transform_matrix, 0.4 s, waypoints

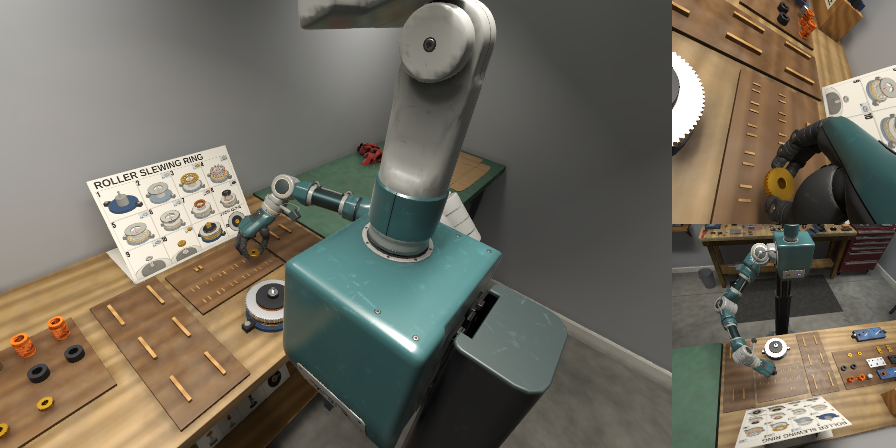R 576 -202 72, 1 0 -100, 35 94 0, 24, tips 14 28 124, 24 67 125, 6 67 125, -10 43 56, -22 42 51. Base. Camera -78 294 757, 49 -66 -57, -75 -65 11
matrix: -0.938 0.346 0.007 0.576 0.347 0.938 0.001 -0.202 -0.006 0.003 -1.000 0.072; gripper: 0.024; thumb: 0.014 0.028 0.124; index: 0.024 0.067 0.125; middle: 0.006 0.067 0.125; ring: -0.010 0.043 0.056; little: -0.022 0.042 0.051
base: 0.000 0.000 0.000

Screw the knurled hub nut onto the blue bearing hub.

matrix: -0.999 0.053 0.007 0.506 0.053 0.999 0.003 -0.175 -0.007 0.003 -1.000 0.094; gripper: 0.010; thumb: 0.017 0.061 0.110; index: 0.022 0.050 0.120; middle: 0.005 0.049 0.117; ring: -0.010 0.043 0.055
